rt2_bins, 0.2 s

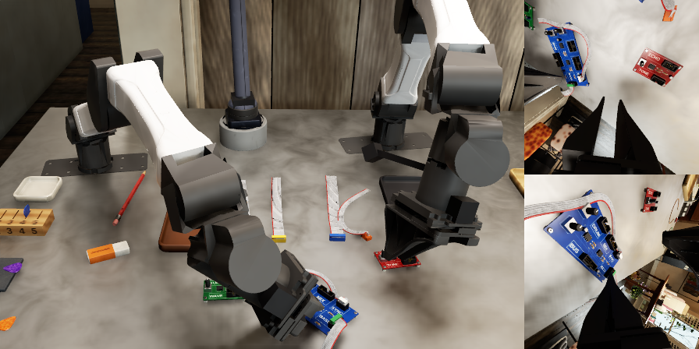R 535 24 36, 8 76 -65, -26 64 72, 0. L 489 146 68, 21 -25 -94, -20 94 -29, 22. Camera 1047 -132 550, -85 14 -52, 16 99 0

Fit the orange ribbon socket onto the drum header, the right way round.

0 129 128 127 131 130 129 255 124 134 130 121 135 153 179
